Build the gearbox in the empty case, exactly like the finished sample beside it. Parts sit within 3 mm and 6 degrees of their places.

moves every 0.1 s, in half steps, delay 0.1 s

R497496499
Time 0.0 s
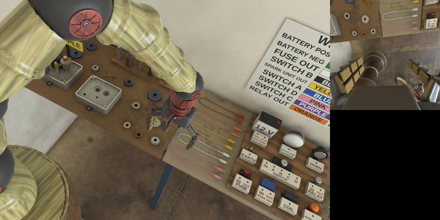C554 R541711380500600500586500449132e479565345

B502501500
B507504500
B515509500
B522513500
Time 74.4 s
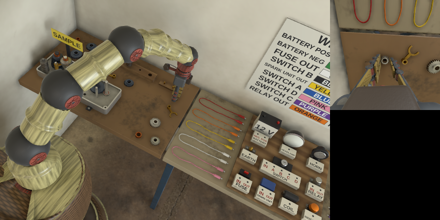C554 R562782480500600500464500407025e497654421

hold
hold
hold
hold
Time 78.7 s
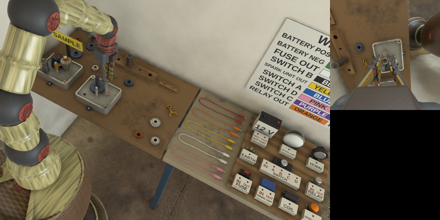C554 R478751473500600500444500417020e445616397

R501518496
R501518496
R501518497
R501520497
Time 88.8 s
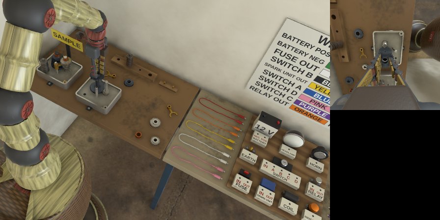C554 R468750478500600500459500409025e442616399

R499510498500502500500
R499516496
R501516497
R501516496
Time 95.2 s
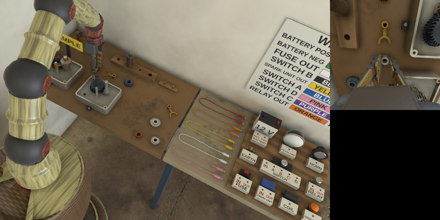C554 R460782516500600500464500407025e445643438

hold
hold
hold
hold
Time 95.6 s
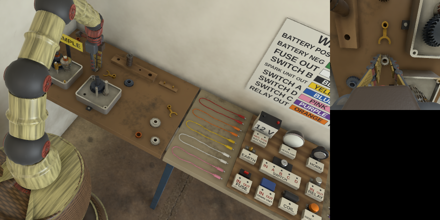C554 R460782516500600500464500407025e445643438

hold
R504486499
R510474499
R525452493502502499500
R538436481500506500500
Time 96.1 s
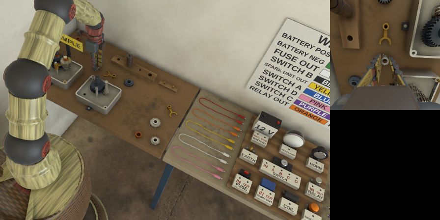C554 R461779516500600500464500407025e445642437

R546424463500508500500
R544424444500510500500
R542426431500512500500
R537428424498512501500
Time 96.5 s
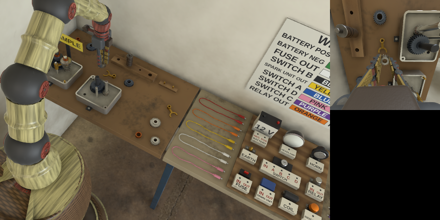C554 R470765507500600501459501409025e447633428

R536434420498512501500
R533438417497512499500
R529444412497512499500
R526452409498512501500
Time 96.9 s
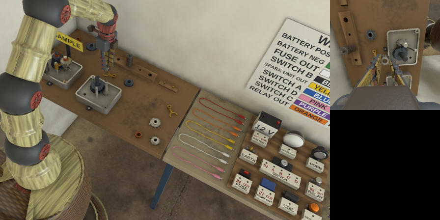C554 R477752491500600501451501413025e448623412

R515472410498510501500
R506492420498508501500
R496510446
R493516473
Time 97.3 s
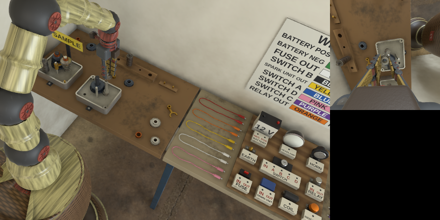C554 R479748473500600501445500416025e445616397

R495512491
hold
hold
hold
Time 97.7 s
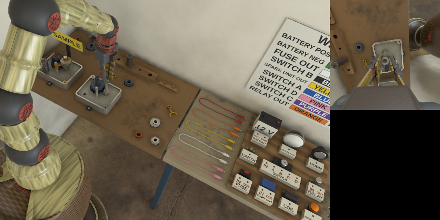C554 R478750473500600500445500416025e445616397

hold
hold
hold
R499506496
R499512496
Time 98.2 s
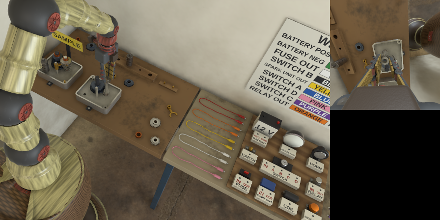C554 R478750473500600500445500416025e445616397

R499518496
R501518497
R501520496
R501520497
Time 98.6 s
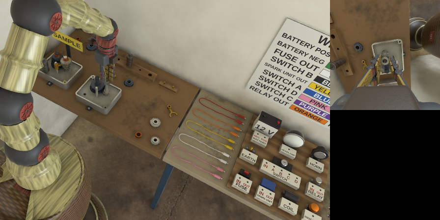C554 R478755472500600500445500416025e446618399

R499520498
R499522498
R501524497501502497500
R501526496
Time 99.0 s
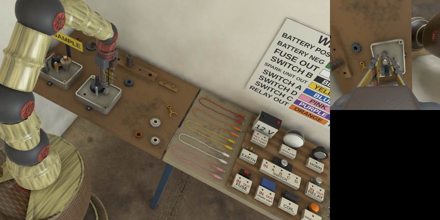C554 R478759473500600500445500416025e447619402

R501528496500500500500
R501530497
R501526497
R499520498
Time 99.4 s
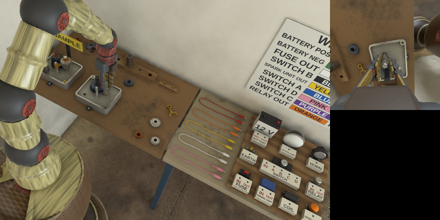C554 R478766472500600500445500417025e449622405

R499508496502500499500
hold
hold
hold
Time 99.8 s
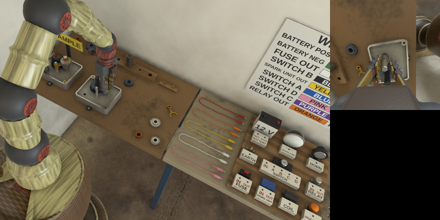C554 R478768472500600500445500417025e449623406

R501498497500500500510
R501498497500500500508
hold
hold
hold
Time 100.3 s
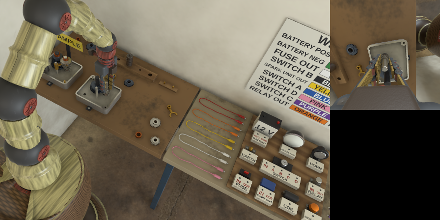C554 R478769472500600500445500417026e449623407

hold
R501496497
R501486497
R501472497
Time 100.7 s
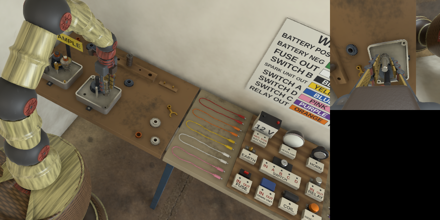C554 R478768472500600500445500417033e449623407

R499448498
R500428500
R502416512500494500500
R507420527500486500500
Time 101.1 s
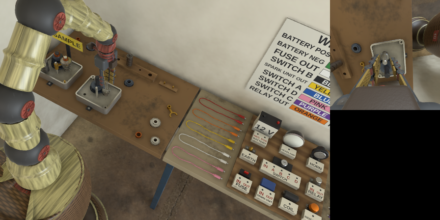C554 R478755473501600501446501416033e446618400

R513456557498476501500
R518496583498470501500
R518530595498464501500
R519542591501462502500
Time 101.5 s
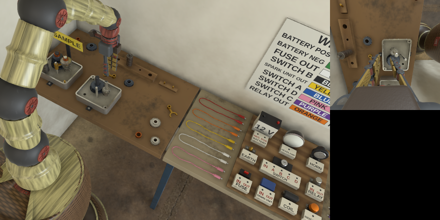C554 R481752489500600499464499407033e449622410

R515556575503460501500
R513566563504462499500
R507574544502468499500
R506570530502476499500
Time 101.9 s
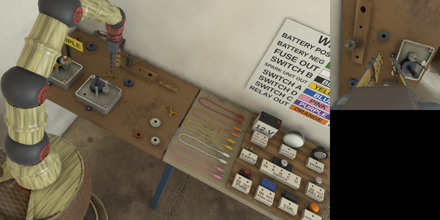C554 R484763502500600499487499401033e453630422

R505554513502484499500
R503534501504492499500
R501514496503496501500
hold
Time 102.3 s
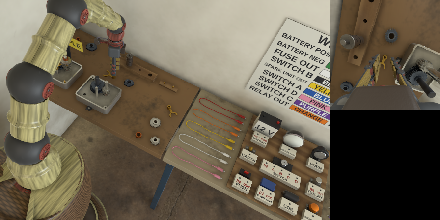C554 R484774505500600500497500400033e455637429

hold
R499498498
hold
hold
R501506497
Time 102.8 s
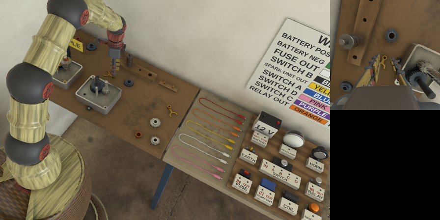C554 R484774505500600500497500400033e456637429

R499516498
R499528498
R500532500
R501528497
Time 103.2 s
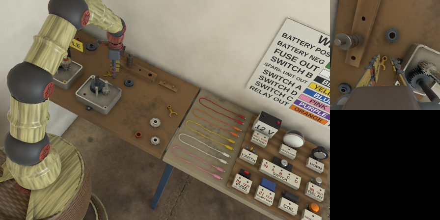C554 R484778505500600500497500400033e456639431

R501518497
R501508497
hold
hold
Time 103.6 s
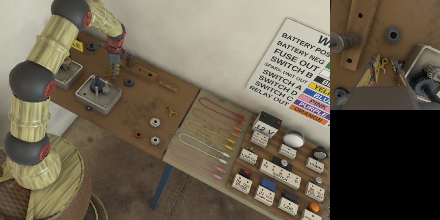C554 R484783505500600500497500400033e457642433

R499496496502500499467
hold
hold
hold
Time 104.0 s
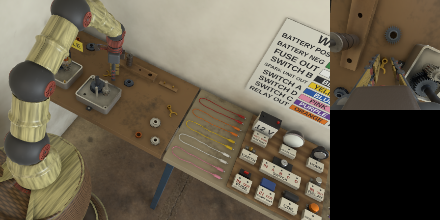C554 R484783505500600501497501400032e457641433

hold
hold
hold
R501496497
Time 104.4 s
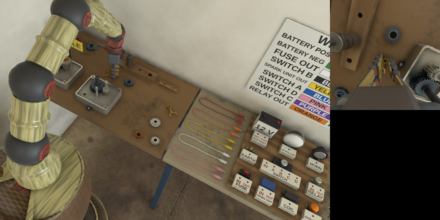C554 R484783505500600500497500400016e457641433

hold
hold
hold
hold
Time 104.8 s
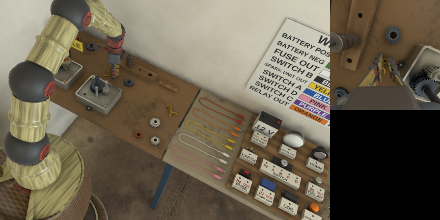C554 R484783505500600500497500400015e457641433

R501486497500502500500
R501472496500506500500
R497446492500516500500
R495424485500526500500
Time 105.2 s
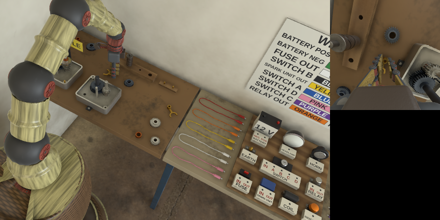C554 R484780505500600500494500400015e456640432

R490410472500538500500
R485406457500546500500
R478414442498554501500
R472422431498558501500
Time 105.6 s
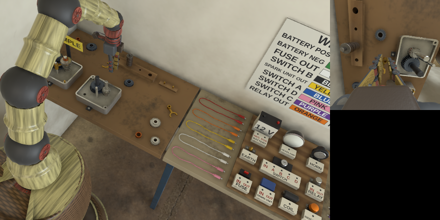C554 R482762498501600501467501406015e452630421

R469434422498560501500
R469440416501560502500
R467448410499558503500
R464458409498554501500
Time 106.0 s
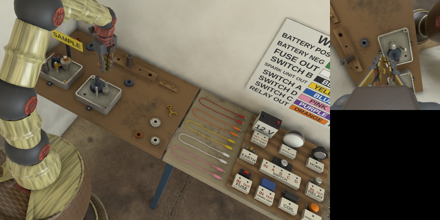C554 R475749483501600502431502428015e446619404

R466480414498546501500
R470500426498536501500
R481516452498522501500
R493520479498512501500
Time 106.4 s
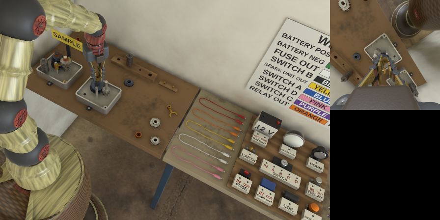C554 R468747466501600501412501453015e439613388

R500514494
R501504497
hold
hold
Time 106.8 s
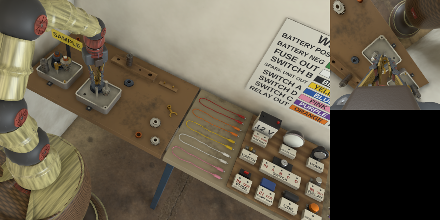C554 R468749466500600500411500454015e440614389

hold
hold
hold
R501508497500502500500
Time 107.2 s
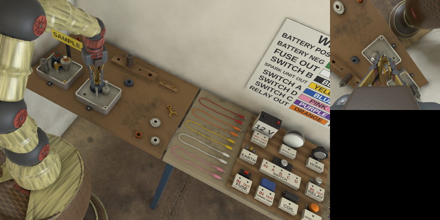C554 R468749466501600500411501454015e440614389

R501520497500504500500
R499532498
R499534498502502499500
R501528496
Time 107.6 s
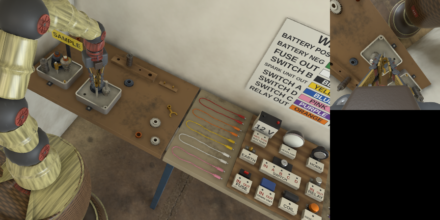C554 R468754466501600500410500456015e441615392

R501520496
R501516497
R501518497
R501518497
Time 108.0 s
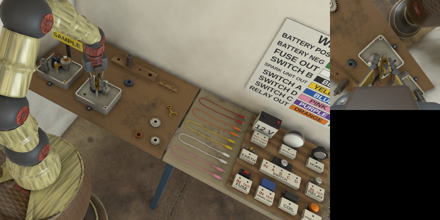C554 R468759466501600500410501456015e442616395

R501518497
R501516497
R499514496
hold
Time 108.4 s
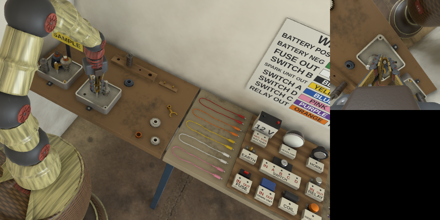C554 R468764466501600500410501456015e443618398

hold
R501496497
hold
hold
R501498497
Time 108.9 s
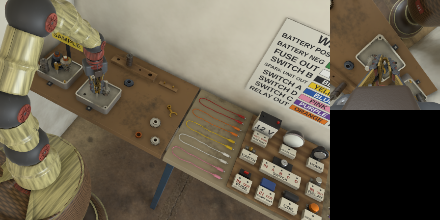C554 R468764466501600501410501456015e443618398

R501500497
R501504497
R501506497
R501508497
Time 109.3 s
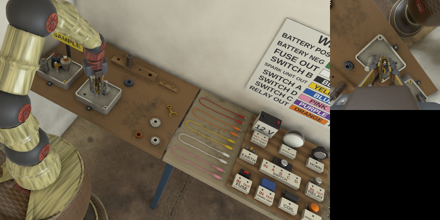C554 R468765466501600501410501456015e443619399

R499508498
R499504498
hold
R501498497
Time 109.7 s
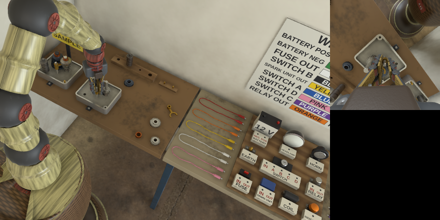C554 R468767466501600501410501456015e444620400

hold
R501498497501500502510
R501498497501500502509
R501498497500500500500
hold
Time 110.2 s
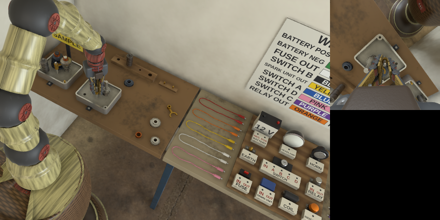C554 R468767466500600501410500456015e444620400

hold
hold
hold
R501484497
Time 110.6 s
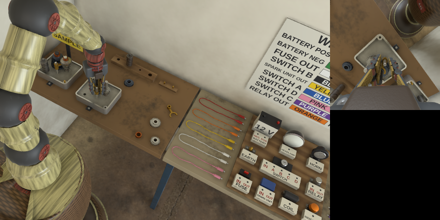C554 R468767466500600501410501456024e444620400

R501470497
R502448499
R503434503500500500519
R510422522
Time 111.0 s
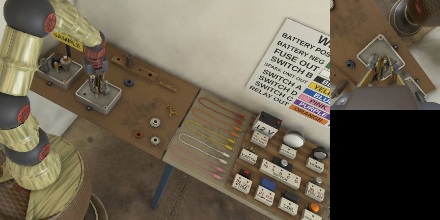C554 R468758466501600501410501456024e442616395

R512424547
R507444576
R498468598
R490490607
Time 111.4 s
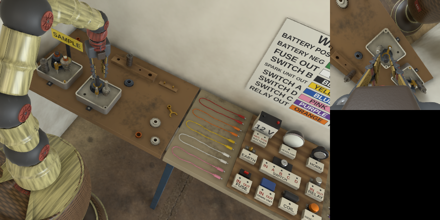C554 R470747477501600501410501456033e442615396

R487502608500498500500
R485512605
R483516603
R482522601
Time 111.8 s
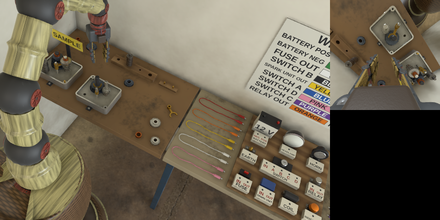C554 R467749500501600499410500456043e444622413

R480526602
R480530602503498501500
R478532603
R478534601
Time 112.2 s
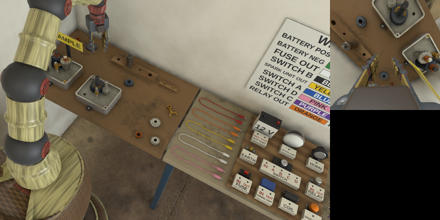C554 R463754522500600499411500455043e444632430

R475536598
R469540595
R467544590
R463550576
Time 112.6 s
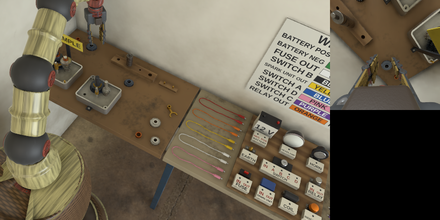C554 R457763543500600499411500455043e443647446

R463552559
R469542532
R479528512
R491510499
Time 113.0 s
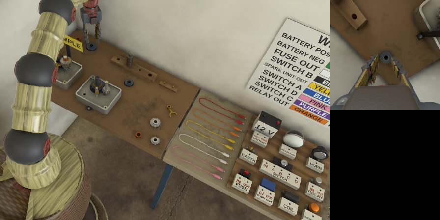C554 R450773554500600499411500455043e440660457

hold
hold
R499498498500498500500
R499498498
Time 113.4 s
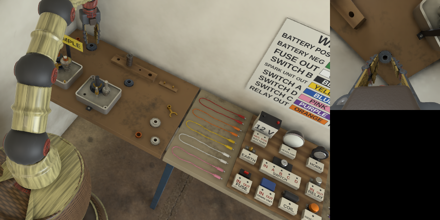C554 R450774554500600500411500454043e440661457

hold
R501496497
R501502496
R499512496
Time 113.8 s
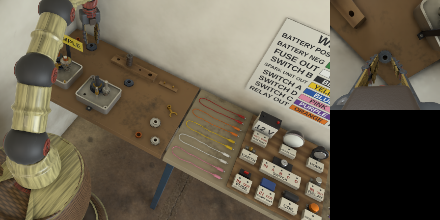C554 R449774554500600500411500454043e440661457

R499524496
R499530498
R501526497
R501518497
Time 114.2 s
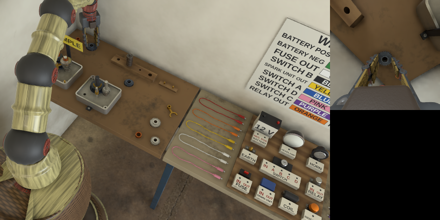C554 R449781554500600500411500454043e440665459

hold
hold
R501496496500500500490
R501498496500500500460
R499496498500500500460
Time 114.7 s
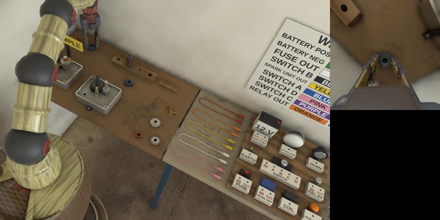C554 R449782554500600500411500454043e440665459

R499496498502500499490
R499496498502500499460
R501496496
hold
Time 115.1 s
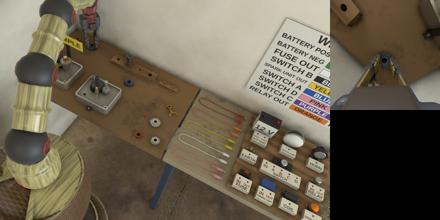C554 R449782554500600500411501454027e440665459

hold
hold
hold
hold
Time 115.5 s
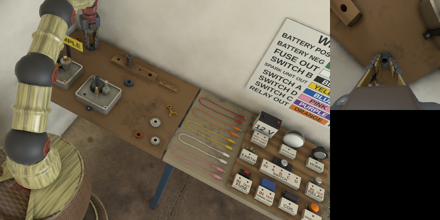C554 R449782554500600500411501454026e440665459

hold
hold
hold
hold
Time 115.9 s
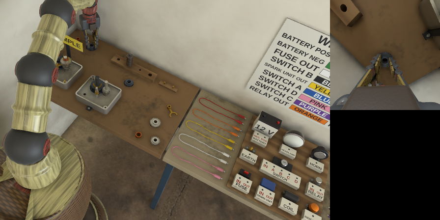C554 R449782554500600500411501454025e440665459

hold
R506486498
R513472494
R524452479
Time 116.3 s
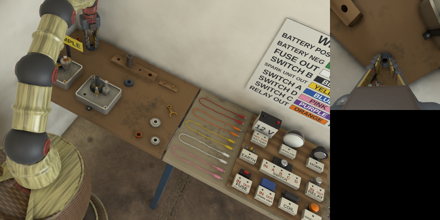C554 R450781554501600500411501454025e440665459

R534436459
R537428436500498500500
R533432419
R526440409498496501500
